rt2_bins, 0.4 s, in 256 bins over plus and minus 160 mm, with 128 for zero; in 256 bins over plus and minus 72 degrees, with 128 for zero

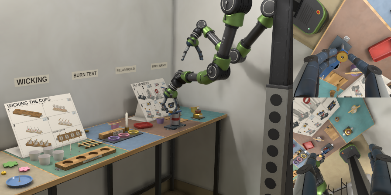R 631 -157 1249, 0 0 -100, -46 -89 0, 126, tips 0 -76 146, 12 74 147, -12 74 147. L 571 146 923, -1 -1 -100, 81 59 -2, 26, tips 0 23 146, 12 -20 147, -12 -21 147. Base. Camera -833 1828 1426, 68 -71 -19, -72 -70 0

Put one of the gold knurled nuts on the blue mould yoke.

0 128 128 128 128 128 128 0 128 128 128 128 128 128 128 128 128 128 128 128 128 128 218 199 128 128 128 128 127 128 128 128 128 128 128 128
